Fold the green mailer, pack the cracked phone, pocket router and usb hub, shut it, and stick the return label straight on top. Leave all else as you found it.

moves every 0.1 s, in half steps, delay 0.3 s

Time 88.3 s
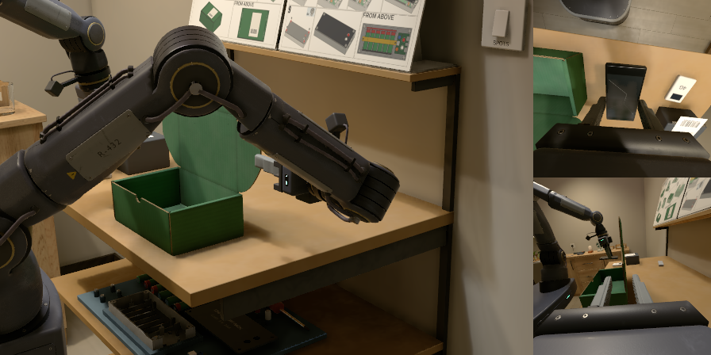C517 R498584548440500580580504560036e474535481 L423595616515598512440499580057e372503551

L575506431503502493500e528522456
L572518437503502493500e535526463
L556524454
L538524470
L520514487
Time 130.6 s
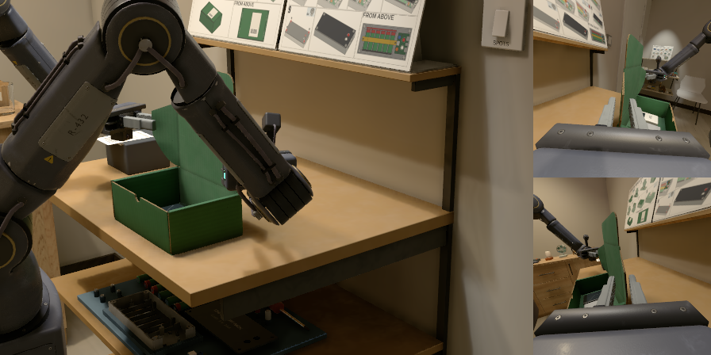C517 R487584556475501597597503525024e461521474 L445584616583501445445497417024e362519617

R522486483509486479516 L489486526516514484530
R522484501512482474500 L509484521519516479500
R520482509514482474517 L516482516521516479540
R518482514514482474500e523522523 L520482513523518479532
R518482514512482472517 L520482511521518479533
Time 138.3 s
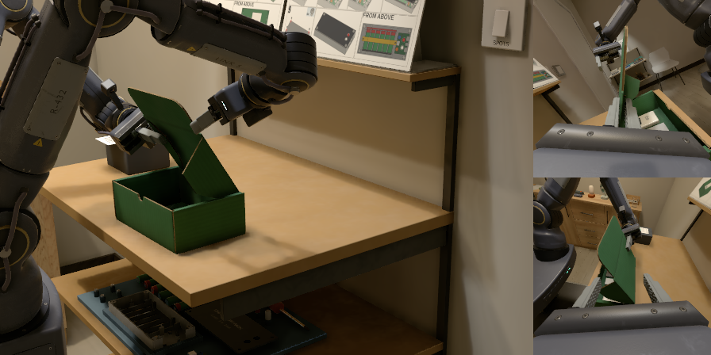C517 R475568558446552566568480571075e447510478 L451584590558500418432555452009e373522618

R464488519483492468500 L489510491510500484500
R460490528484492470500 L493504495505502491500
R451494539486494472500 L496500499
R441506557491496481500 L498498500500500498500
R439516565
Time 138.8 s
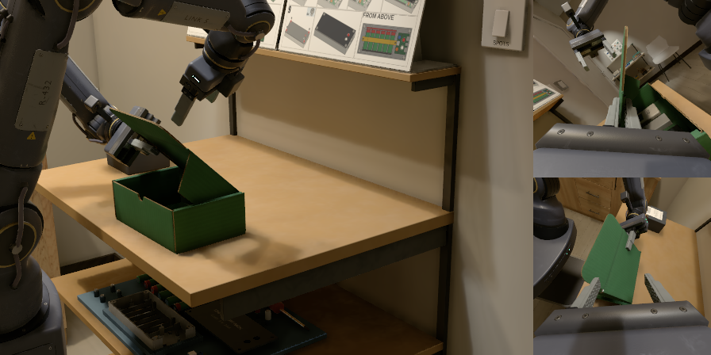C517 R466565563460575553555474579079e437505476 L447588588558500418444573460009e372523619

R453520541
R474518504
R482518486500500500500
R484518486
R484520488500500500503 L498498500500500498500
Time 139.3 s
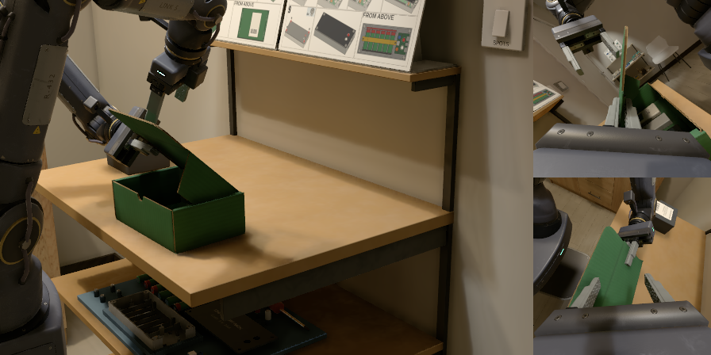C517 R453569575467582547550473582079e435504481 L447588588558500418444573460009e372523619

R484524488500500500503 L498498500
R486528490
R489532491 L500496500498498498500
R493534493 L500496502498498498500
R495534495 L500496502498498498500
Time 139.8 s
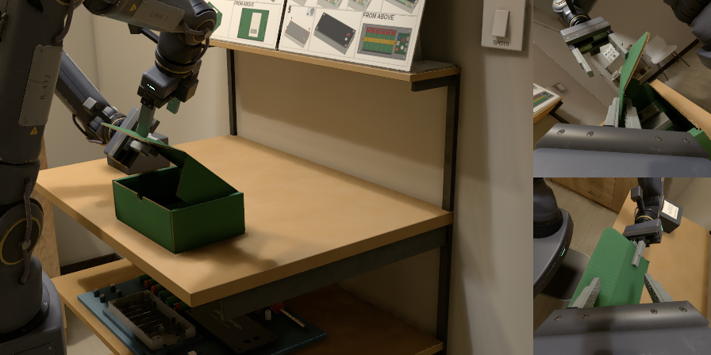C517 R449574573468582548550472582079e433504478 L447589588557501418445574462009e372524619

R497534496 L500496500498498498500
R500534498 L498496500500498498500
R502534500
R507534503 L498496500497498496500
R511532507 L498498498499498496500
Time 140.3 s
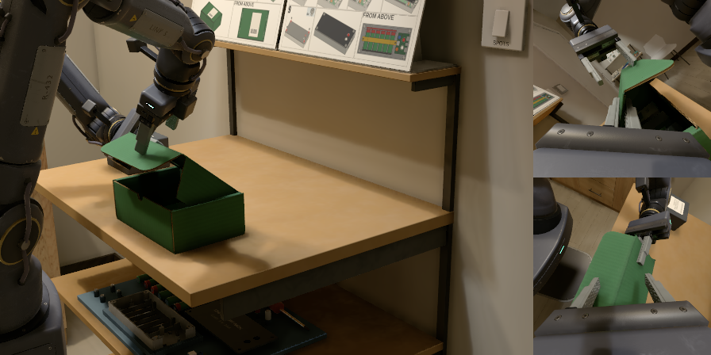C517 R449581572467582547550473582081e434504479 L446590587557501418446576464009e372524620

R518528510 L495498495501502496500
R520524511 L495498495501502496500
R520522511 L495500495501502494500
R513524508 L493506493506502487500
R506524501 L490510489510502482500
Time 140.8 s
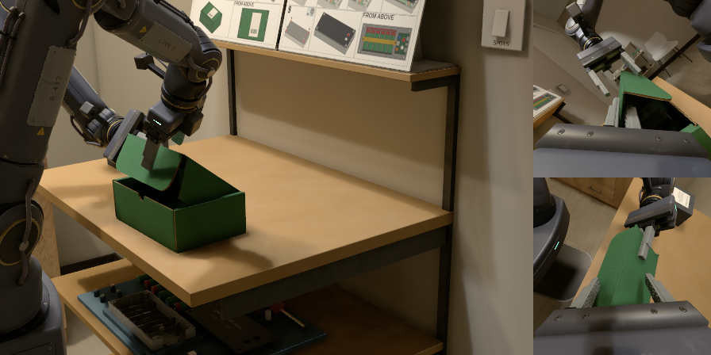C517 R451588574467582547550474582082e438505484 L446590588558501419448578464009e372524620

R499522496 L488512490510502482500
R495522495 L490512489510502482500
R491518491 L491510491508504485500
R486514490 L493508493508504487500e510508503
R484512488 L493508493506502487500
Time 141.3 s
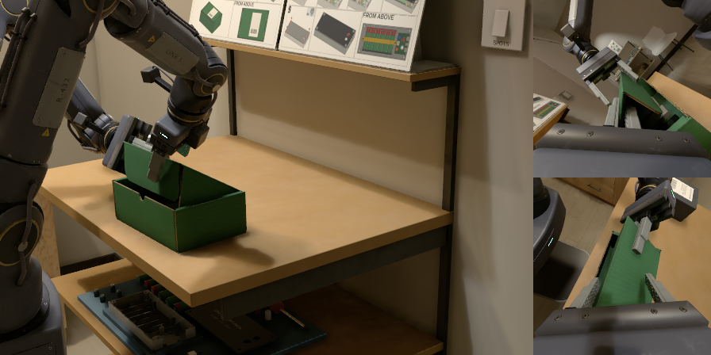C517 R453594575467582547550474582082e441507487 L445593587559501419458586470009e372525621

R484510488500502500508 L493508493507502489500
R482508490497510505500 L495508495505502489500
R479506491493518511518 L495510497505502491500
R477506491492520513500 L498510498505500491500
R479504491492520513500 L498504498505498493500
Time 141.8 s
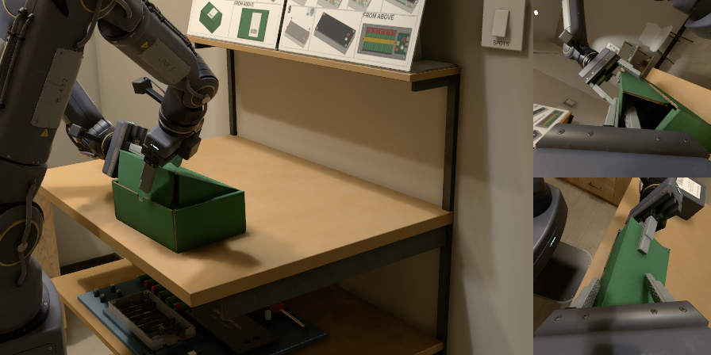C517 R449598572467582547553475581082e440506486 L443595585558500418468592477009e373527622

R487500496493514509500
L500500500501500496500
hold
R497502496 L500498500
hold
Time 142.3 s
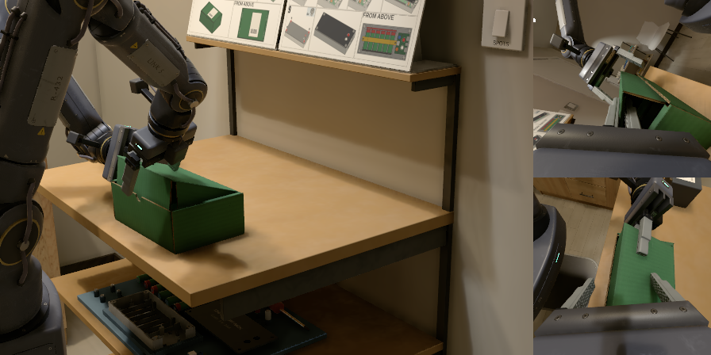C517 R445599571467582547566484574100e438506485 L443597585557500418471594480009e373528623

hold
hold
L500498500500498498510
L500498500500498498507
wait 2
L498498500
L493498507
L484498518
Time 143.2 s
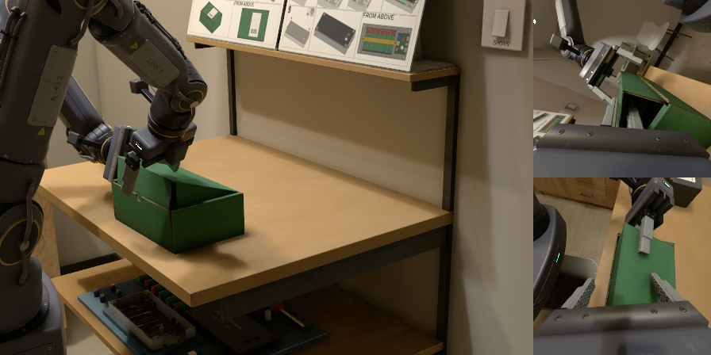C517 R445599571467582547566484574100e438506485 L443597585557500418472594481016e373528623

L473498536
L464498547
L459498554
L456498561500500500503
R492504497495510505500 L449494570504494497500
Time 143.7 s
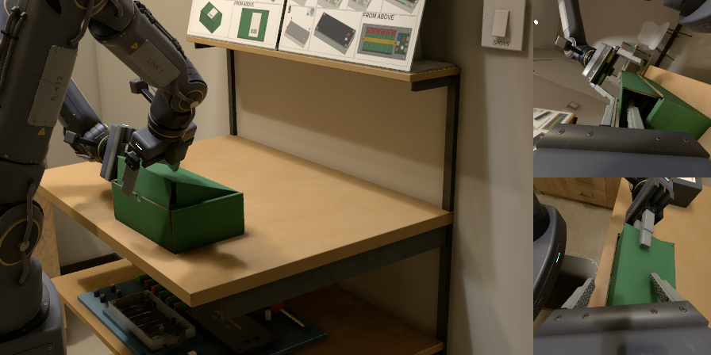C517 R445599571467582547566484574100e438506485 L440597589558500418472594480017e371528624

R488510500491518511500 L444488575507486495504
R488516498 L437484580509480493500
R491520495 L437484580509480493500
R493520495 L439484579507482493500
R495518497 L440484579507482493505e472498502
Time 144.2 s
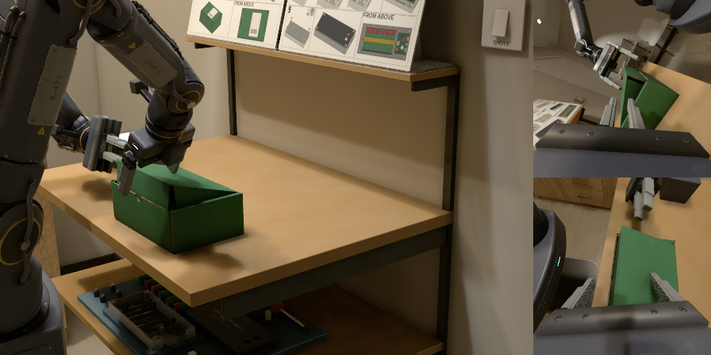C517 R444600571467582547571488569100e437505485 L427596607562501421475595482020e362527626

R495516497 L441486581509482493500
R497512496 L441488583509482493500
L446496588509480493500
L454504589509480493505
R500496498 L459512593511478492500e468536529
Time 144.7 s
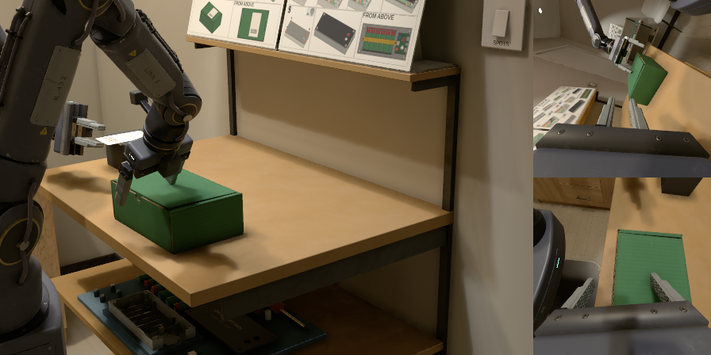C517 R442604571467582547572490569100e439506487 L411592629575502434484598486025e352526626

R500486498498502500497 L461516596511478492500e458544530
R504466499 L463516596509478491500e460548532
R512452498500498498471 L465520596509478491504e458552530
R538452495497494492500 L471528595509478493500e464560533
R564460493492490489460 L476538586509480493500
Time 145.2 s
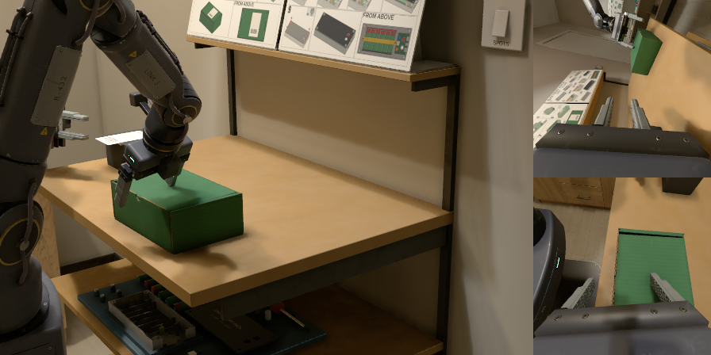C517 R442604571467582547572490568100e439506487 L398594654586503449493599493030e343533632

R574468494490488487460 L490542558505486495500
R580476493490488485460 L503542532504492497500
R579478491490488483460 L508524513
R578480491490490485460
R564482493492492489472
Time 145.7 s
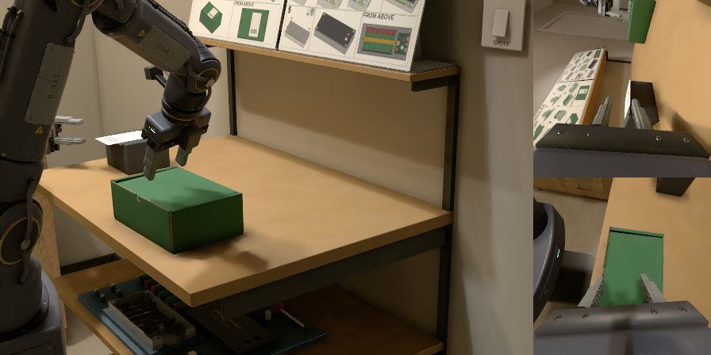C517 R456593570471587540566488574050e438506487 L391604678594500465500600499034e336551642

R546486496495494491500 L499498496
R524492497497496494500
hold
hold
hold
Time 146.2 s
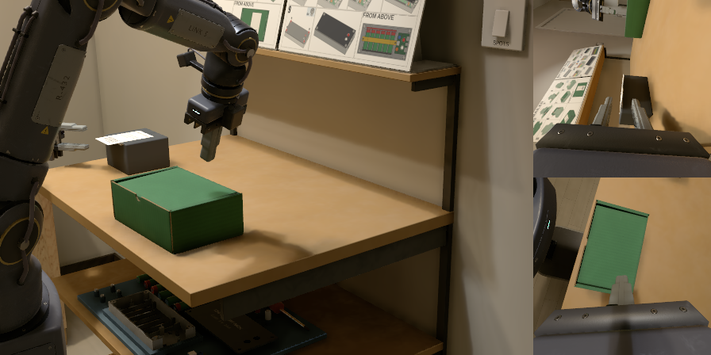C517 R472589569478592531559487580000e441507491 L392606679594500466500600500034e336552642

hold
hold
L502496498
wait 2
L499498496
hold
L503498495500500500496
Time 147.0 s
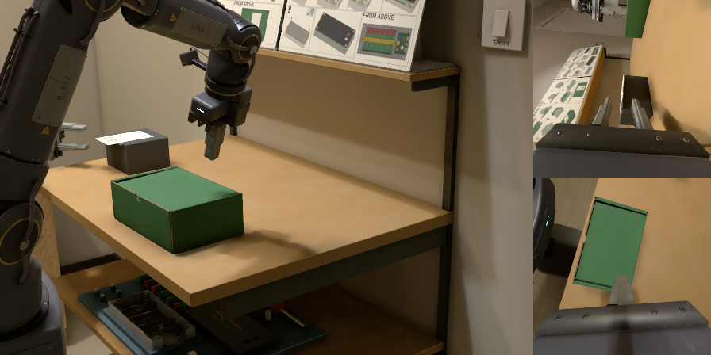C517 R473588569478593531559487580000e441508492 L392606679594500466500600500034e336552642

L521498491
L540496484
L550496479
L548498479
L530498486
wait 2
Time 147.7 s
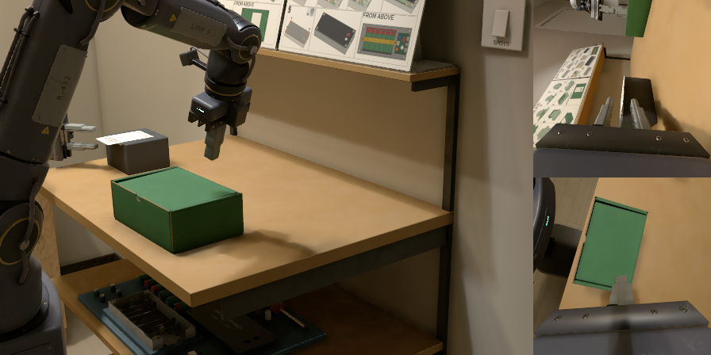C517 R473588569478593531559487580000e441508492 L399606677594500466500600500030e339550642

L498498498500502500470
hold
hold
hold
hold
